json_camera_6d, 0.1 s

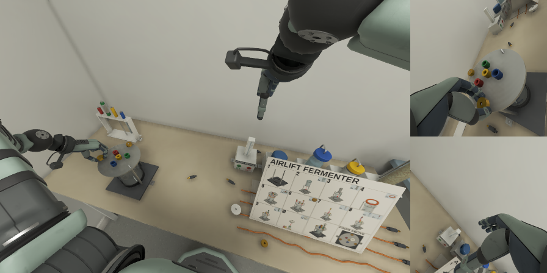R 135 -81 356, 0 68 73, 27 -70 66, 81, tips 13 -10 103, 18 89 104, 3 90 105, -11 90 102. L -446 89 626, -1 69 73, -70 52 -49, 17, tips 14 -24 104, 19 -54 105, 5 -55 105, -8 -34 50. Base. Camera 717, 0 -68 -73
{"right": {"position": [0.135, -0.081, 0.356], "rotation": [-0.962, -0.201, 0.187, 0.274, -0.702, 0.658], "gripper": 0.081, "thumb": [0.013, -0.010, 0.103], "index": [0.018, 0.089, 0.104], "middle": [0.003, 0.090, 0.105], "ring": [-0.011, 0.090, 0.102]}, "left": {"position": [-0.446, 0.089, 0.626], "rotation": [0.713, 0.515, -0.476, -0.701, 0.515, -0.493], "gripper": 0.017, "thumb": [0.014, -0.024, 0.104], "index": [0.019, -0.054, 0.105], "middle": [0.005, -0.055, 0.105], "ring": [-0.008, -0.034, 0.050]}, "base": [0.000, 0.000, 0.000]}

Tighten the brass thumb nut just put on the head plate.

{"right": {"position": [0.135, -0.081, 0.356], "rotation": [-0.962, -0.201, 0.187, 0.275, -0.701, 0.658], "gripper": 0.081, "thumb": [0.013, -0.010, 0.103], "index": [0.018, 0.089, 0.104], "middle": [0.003, 0.090, 0.105], "ring": [-0.011, 0.090, 0.102]}, "left": {"position": [-0.445, 0.090, 0.627], "rotation": [0.305, 0.697, -0.649, -0.952, 0.217, -0.214], "gripper": 0.002, "thumb": [0.012, -0.035, 0.100], "index": [0.020, -0.051, 0.104], "middle": [0.005, -0.050, 0.103], "ring": [-0.008, -0.034, 0.048]}, "base": [0.000, 0.000, -0.001]}
